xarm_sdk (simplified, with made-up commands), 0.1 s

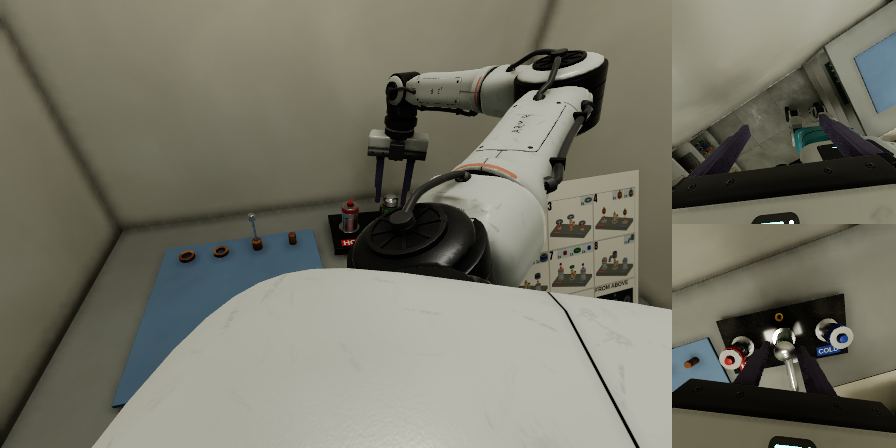R 66 -742 994, 0 1 -100, -100 4 0, 52. L 316 198 1378, 0 0 -100, 0 -100 0, 128. Base. Head -79 37. Camera 86 -86 1390, 15 -79 -60, -98 -18 0
right.set_servo_cartesian([65.7, -742.1, 994.4, -179.9, 0.3, -92.0])
right.set_gripper_position(347)
left.set_servo_cartesian([316.3, 198.4, 1378.1, 179.9, 0.0, 0.0])
left.set_gripper_position(850)
base.move(0.0, 0.0, 0.0)
head.move(-79.5, 36.7)

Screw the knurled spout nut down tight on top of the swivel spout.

right.set_servo_cartesian([65.0, -742.1, 994.5, -180.0, 0.0, -66.1])
left.set_servo_cartesian([316.3, 198.4, 1377.9, 179.9, 0.0, 0.0])
base.move(-0.2, 0.0, 0.0)
